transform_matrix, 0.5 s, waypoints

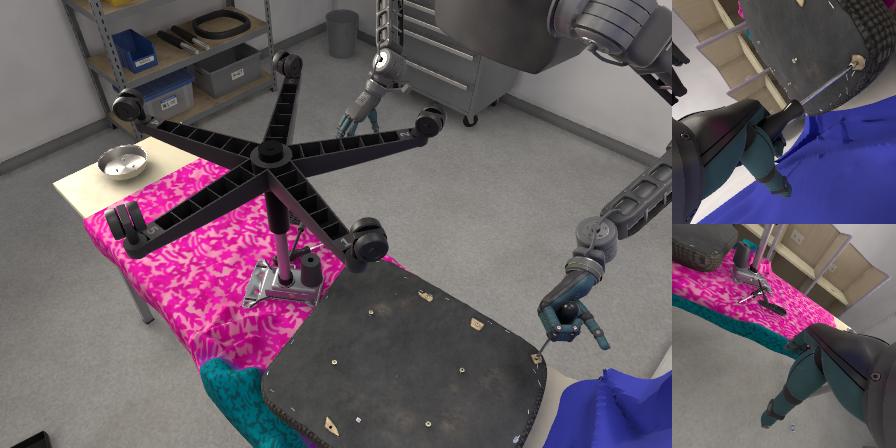R 161 -281 136, 0 0 -100, 100 0 0, 96, tips 15 -12 123, 21 106 124, 4 106 125, -13 107 122. L 327 537 227, 50 84 -22, -81 54 22, 17, tips -2 0 123, 19 -31 85, 6 -33 82, -9 -30 78. Base. Camera 940 666 1023, -41 -57 -71, -81 59 0
right matrix: 0.003 1.000 0.003 0.161 1.000 -0.003 -0.001 -0.281 -0.001 0.003 -1.000 0.136; gripper: 0.096; thumb: 0.015 -0.012 0.123; index: 0.021 0.106 0.124; middle: 0.004 0.106 0.125; ring: -0.013 0.107 0.122
left matrix: -0.300 -0.814 0.498 0.327 -0.069 0.539 0.840 0.537 -0.951 0.217 -0.218 0.227; gripper: 0.017; thumb: -0.002 0.000 0.123; index: 0.019 -0.031 0.085; middle: 0.006 -0.033 0.082; ring: -0.009 -0.030 0.078
base: 0.000 0.000 0.000

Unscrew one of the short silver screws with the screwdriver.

right matrix: 0.003 1.000 0.003 0.162 1.000 -0.003 -0.002 -0.282 -0.002 0.003 -1.000 0.136
left matrix: -0.292 -0.419 0.860 0.352 0.093 0.882 0.461 0.510 -0.952 0.215 -0.218 0.228; thumb: -0.001 0.000 0.123; ring: -0.009 -0.031 0.078
